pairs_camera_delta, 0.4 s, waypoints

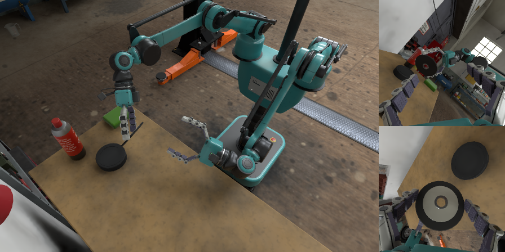R -213 31 849, 7 98 21, -4 -21 98, 110. L -49 28 796, -90 -43 2, 40 -85 -34, 116. Camera 829, 1 -62 -78

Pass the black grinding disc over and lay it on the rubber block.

R: position x=-36 y=+16 z=+16 rotation rx=+6.5 ry=-25.2 rz=+6.7 grip=-9 | L: position x=+0 y=+0 z=+0 rotation rx=+0.0 ry=+0.0 rz=+0.1
